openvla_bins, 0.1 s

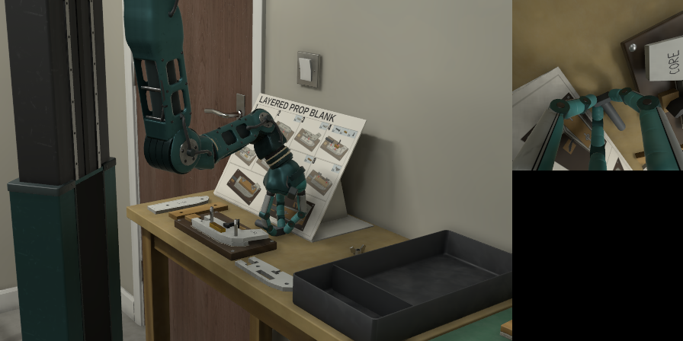R 62 129 1688, -2 94 35, -93 -15 33, 18, tips 0 -11 152, 25 14 153, -10 6 154. Base. Camera 607, 1 -96 -27

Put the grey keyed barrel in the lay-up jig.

128 118 125 128 128 128 5 128 128 128 128 128 128 128 128 128 128 128 128
